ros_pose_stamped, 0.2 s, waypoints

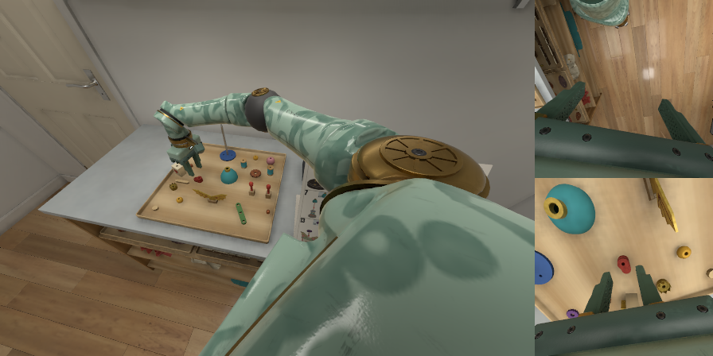R 607 -295 74, -2 0 -100, -23 97 0, 36. L 350 265 325, 0 0 -100, 0 100 0, 110. Base. Head -55 48. Camera 113 -64 550, 38 -55 -74, -82 -57 0
right_pose: {position: {x: 0.6074, y: -0.2950, z: 0.0741}, orientation: {x: 0.115, y: -0.993, z: -0.001, w: 0.008}}
right_gripper: {position: 0.0356}
left_pose: {position: {x: 0.3501, y: 0.2646, z: 0.3254}, orientation: {x: 0.000, y: -1.000, z: 0.000, w: 0.001}}
left_gripper: {position: 0.1100}
base: {forward: 0.0000, left: 0.0000, turn_left: 0.000}
head: {pan: -0.959, tilt: 0.839}

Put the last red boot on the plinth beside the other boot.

right_pose: {position: {x: 0.6083, y: -0.2969, z: 0.0646}, orientation: {x: 0.115, y: -0.993, z: 0.001, w: 0.004}}
left_pose: {position: {x: 0.3496, y: 0.2643, z: 0.3257}, orientation: {x: 0.000, y: -1.000, z: 0.000, w: 0.001}}
